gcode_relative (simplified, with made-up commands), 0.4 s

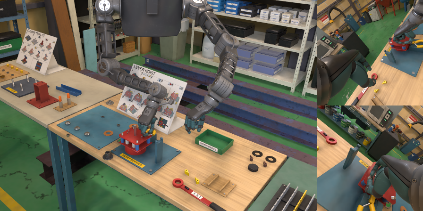R 506 -28 89, 0 0 -100, 81 -59 0, 5, tips 18 33 106, 18 60 109, 7 45 63, -10 43 56. L 667 166 215, -1 0 -100, -32 95 1, 17, tips 15 -25 125, 15 -70 125, 6 -43 74, -10 -40 66. Base. Camera 1833 -68 947, -88 6 -46, 6 100 2

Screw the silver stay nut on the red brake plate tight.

T1 G91 G1 X1.2 Y0.4 Z-1.3 A0.3 B-0.1 C37.7 S12.5
T1 M100 (thumb) 0.1 -7.4 2.2
T1 M100 (index) -1.0 8.2 0.2
T1 M100 (middle) 0.0 -1.8 -0.1
T1 M100 (ring) 0.0 -1.7 -0.1
